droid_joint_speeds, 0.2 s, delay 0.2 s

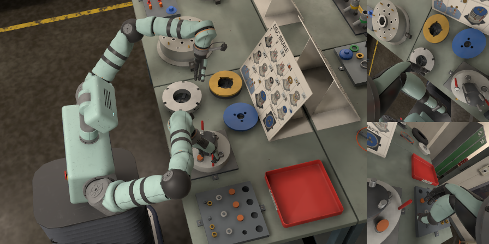R joints 132 55 -97 118 -130 114 -93, 476 -115 1035, 0 0 -100, 77 -63 0, 33, tips 13 17 104, 18 62 105, 4 62 105. L joints 138 59 -110 70 -86 129 -110, 522 170 1148, -26 -68 -69, 4 -72 69, 81, tips 13 11 103, 18 -89 104, 3 -90 105. Torso joints 182. Base. Camera 281 -1041 2545, 8 59 -80, 97 -22 -7

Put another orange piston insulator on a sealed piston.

[-0.33, 0.66, -0.23, 0.09, -0.28, -0.58, -0.31, 0.59, 0.000, 0.000, 0.000, 0.000, 0.000, 0.000, 0.000, 0.000, 0.000, 0.00, 0.00, 0.00, 0.00, 0.00, 0.00, 0.00, 0.00, 0.000, 0.000, 0.000, 0.000, 0.000, 0.000, 0.000, 0.000, 0.000, 0.000, 0.000, 0.000, 0.00]
